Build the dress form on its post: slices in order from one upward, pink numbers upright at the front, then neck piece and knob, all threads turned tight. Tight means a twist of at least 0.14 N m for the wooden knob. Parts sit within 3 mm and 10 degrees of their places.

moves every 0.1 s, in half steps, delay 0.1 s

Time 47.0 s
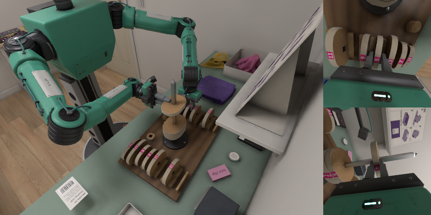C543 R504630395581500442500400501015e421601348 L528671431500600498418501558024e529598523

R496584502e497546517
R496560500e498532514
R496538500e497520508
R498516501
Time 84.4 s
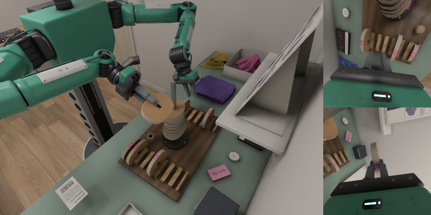C543 R490595361575538446531408478015e383563326 L533648428525595480422532554024e532581531

R505448555479500468500 L571524448521500530500
R521462574479500472500 L565530455519500527500
R536478587483500477500e610506542 L554534464516500521500
R545492594488500484500e616508552 L533536480510500513500e487520438
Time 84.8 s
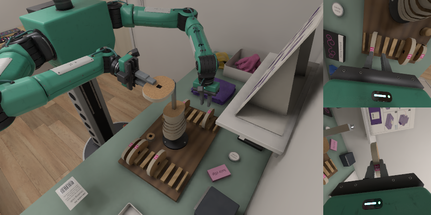C543 R493586374581513442511401493015e394563330 L548654417504600495418507557024e531583513

R546500591490500487500e610512557 L514530491504500505500e491514462
R538508577493500490500e588518552 L503516501500500500500
R528518562494500492500e569520545
R517522536
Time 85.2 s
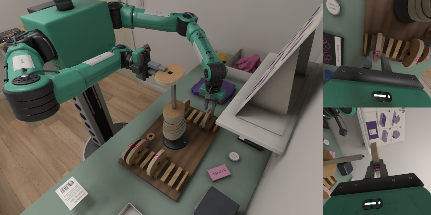C543 R502587392581502442502400499015e417565341 L551659415500600498418501557024e529587505

R508522516498498496500 L497498499
hold
R497504499500500500500
hold
